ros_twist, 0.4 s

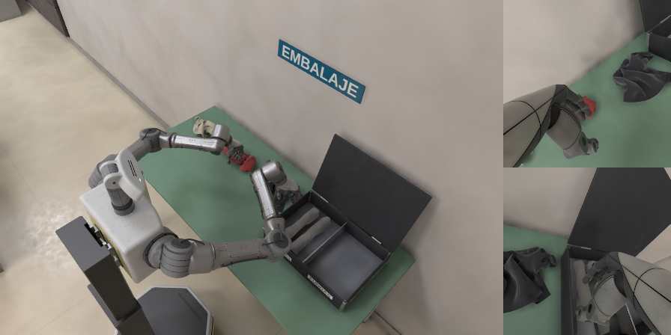R 729 -172 196, -13 7 -99, 79 -60 -14, 44, tips 14 21 134, 25 81 135, 7 82 135, -11 82 131. L 706 175 197, -20 0 -98, -98 -1 20, 44, tips 14 -21 134, 25 -81 135, 6 -81 135, -12 -81 132. Base. Camera -154 -811 1603, 47 47 -75, 72 -69 2

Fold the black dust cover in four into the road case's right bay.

right_twist: {linear: {x: 0.001, y: 0.066, z: 0.008}, angular: {x: 0.08, y: 0.12, z: 0.66}}
right_gripper: {position: 0.044}
right_thumb: {thumb_x: 0.000, thumb_y: -0.012, thumb_z: 0.002}
right_index: {index_x: 0.000, index_y: 0.005, index_z: 0.001}
right_middle: {middle_x: 0.000, middle_y: 0.004, middle_z: 0.001}
right_ring: {ring_x: 0.000, ring_y: 0.000, ring_z: 0.000}
left_twist: {linear: {x: 0.056, y: -0.050, z: 0.007}, angular: {x: 0.00, y: 0.06, z: -0.02}}
left_gripper: {position: 0.044}
left_thumb: {thumb_x: 0.000, thumb_y: 0.000, thumb_z: 0.000}
left_index: {index_x: 0.000, index_y: 0.000, index_z: 0.000}
left_middle: {middle_x: 0.000, middle_y: 0.000, middle_z: 0.000}
left_ring: {ring_x: 0.000, ring_y: 0.000, ring_z: 0.000}
cmd_vel: {linear: {x: 0.000, y: 0.000}, angular: {z: 0.000}}
